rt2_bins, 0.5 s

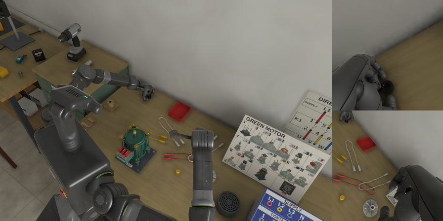R 418 -252 352, 0 0 -100, 82 57 0, 21, tips 16 22 107, 17 71 107, 7 44 74, -10 40 66, -21 39 59. L 653 357 -4, 6 -22 -97, -97 -25 0, 22, tips 17 -21 106, 17 -73 108, 6 -43 74, -10 -40 66, -22 -39 60. Base. Camera -84 -583 1225, 46 48 -75, 76 -65 5

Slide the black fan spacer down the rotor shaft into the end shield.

0 128 128 128 128 128 128 199 128 128 128 128 128 128 128 128 128 128 128 128 128 128 128 128 128 129 128 128 128 216 128 124 128 128 132 128 128 128 128 128 128 128 128 128 128 128 128 128
